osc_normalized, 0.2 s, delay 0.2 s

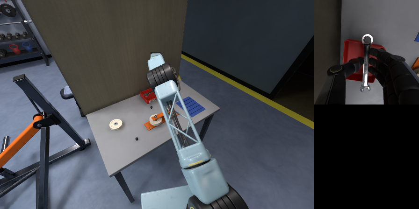R 962 55 84, 0 0 -100, -83 -55 1, 11, tips 0 -19 175, 30 14 178, 0 15 178, -30 15 178. Camera 23 191 789, 72 -11 -69, -15 -99 0

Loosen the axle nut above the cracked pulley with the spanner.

[-0.206, -0.217, -0.017, -0.005, 0.004, 0.070, 1.00, 0.000, 0.000, 0.000, 0.000, 0.000, 0.000, 0.000, 0.000, 0.000, 0.000, 0.000, 0.000]
